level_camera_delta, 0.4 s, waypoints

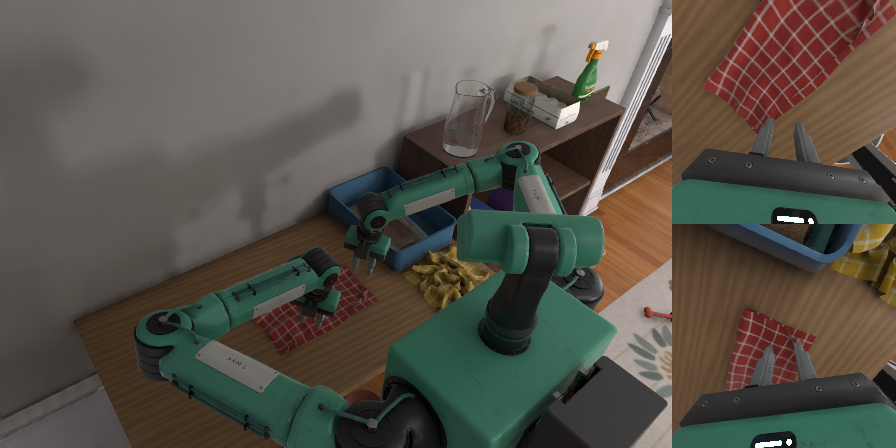R 115 1069 1038, -4 100 5, 93 6 -37, 30. L -20 1072 856, -8 99 10, 95 11 -29, 30. Base. Camera 1158, 3 66 75, 100 -4 0

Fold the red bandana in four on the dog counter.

R464502553497443494500 L570503558499444491500 B500500500
